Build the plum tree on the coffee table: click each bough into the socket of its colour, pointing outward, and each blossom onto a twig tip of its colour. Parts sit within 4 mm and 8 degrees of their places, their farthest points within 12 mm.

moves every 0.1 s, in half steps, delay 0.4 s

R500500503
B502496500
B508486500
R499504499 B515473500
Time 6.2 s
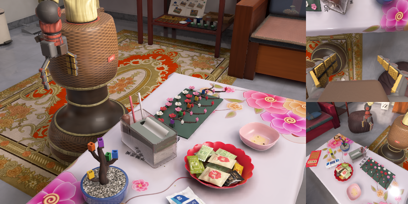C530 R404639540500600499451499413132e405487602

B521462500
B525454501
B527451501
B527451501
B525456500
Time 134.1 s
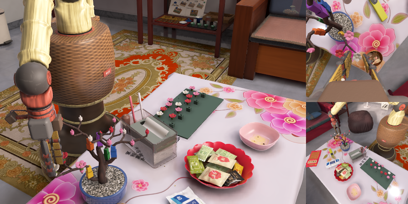C530 R424649431500600500506500400039e415531523

R529444545500498500500
R542448566
R553454580501498501500
R558462587
R561472587
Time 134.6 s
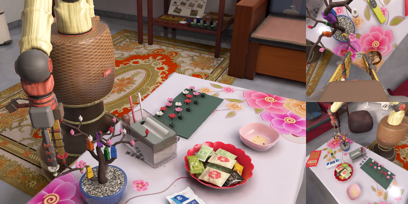C530 R426640434500600499506499400039e415524526

R559478588501498499500
R561482590
R561486590
R561492590501498501500
R561498592
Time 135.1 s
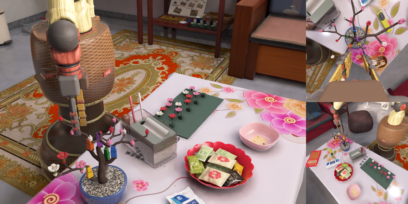C530 R441630456500600499507499400039e422505540

R562500591
R561504590501498499500
R561508590
R559512591
R561516590501498499500
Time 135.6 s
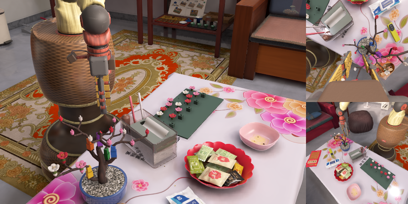C530 R458628480499600499509499400039e430493554

R559520588
R559524588
R559526588503498500500
R556532588
R558534584
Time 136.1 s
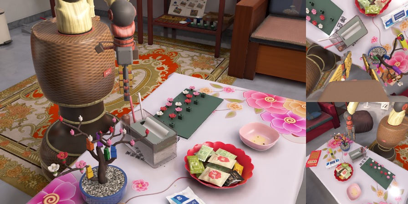C530 R475631504500600499511499401039e438487566

R556538583
R556542583500498497500
R554548583
R552552581501498499500
R551560577
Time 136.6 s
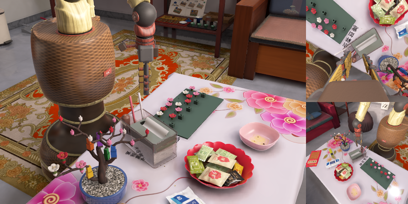C530 R491639528499600500512500401039e448488575

R551564571500498500500
R545568569
R543574564
R540582559500498497500
R536588552
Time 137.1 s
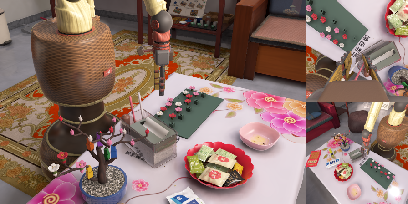C530 R506653549499600500513500401039e462495581

R526592542501498499500e558570501
R517592528e552572495
R510578515e539562491
R503556506
R501530499
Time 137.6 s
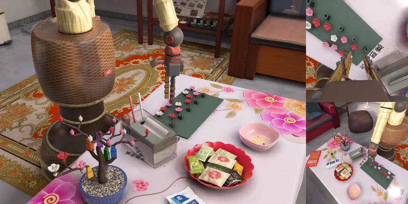C530 R518674566499600499515499401039e478510586

R497516500
hold
hold
R499502499
hold
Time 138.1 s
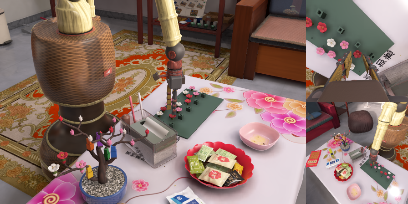C530 R520689569499600500515500401039e487523585

hold
hold
hold
R497502497
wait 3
R499508499
R499514499
R497524497
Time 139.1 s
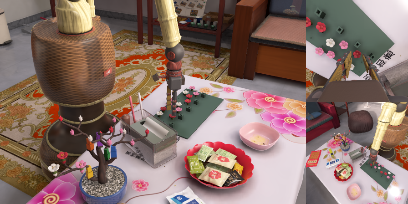C530 R520690569500600500515500401039e487524585

R497528497
R499526499
R500518500
hold
R499502499
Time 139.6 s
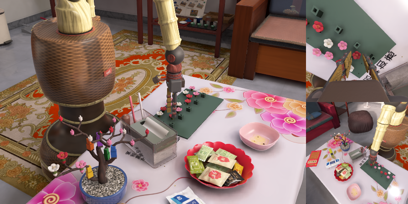C530 R520693568499600500515500401039e488527584

R499500499501500499485
hold
hold
hold
hold
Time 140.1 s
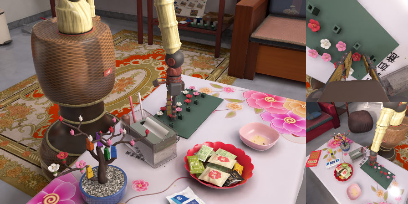C530 R520696568500600500515500401039e489530584

hold
hold
R497502500500500500494
hold
hold
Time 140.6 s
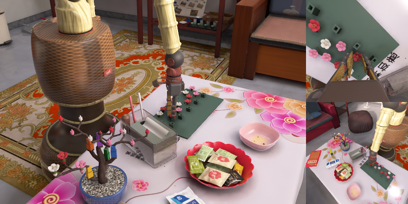C530 R520696568500600500515500401029e489530583

R500502500
hold
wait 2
R499486499
R497468497
R493442490
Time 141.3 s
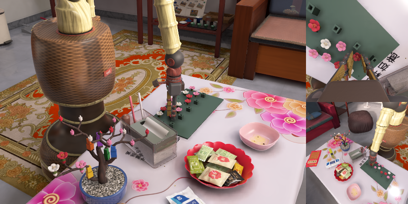C530 R520696568500600500515500401027e489530583

R483422480
R470414462
R458418445
R450428434
R444436429
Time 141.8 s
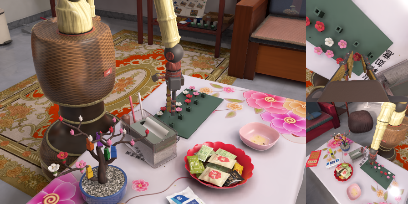C530 R519687567500600500515500401026e486524584

R440444424
R439448422
R438452420
R437454419
R435456417
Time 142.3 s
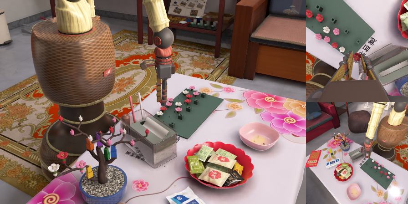C530 R506666551501600500515500401026e471506578

R435458417
R435462417
R437464416
R435466415
R434466416
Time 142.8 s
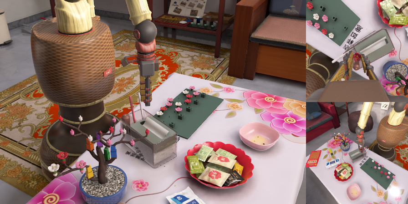C530 R489653529500600500515500401026e455497570

R434468416499500499500
R434468413
R432472415499500501500
R437474416
R441482426
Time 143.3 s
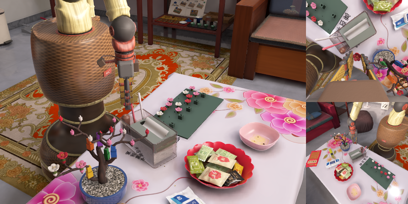C530 R471643506500600501515500401026e442493562

R450488437
R467502459
R483512480
R494512494
R499506499
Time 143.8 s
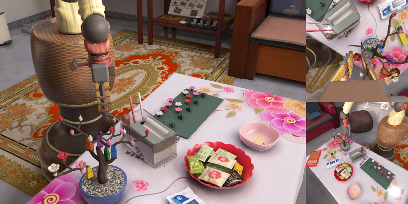C530 R454636484500600501515501401026e431494554

hold
hold
hold
hold
hold
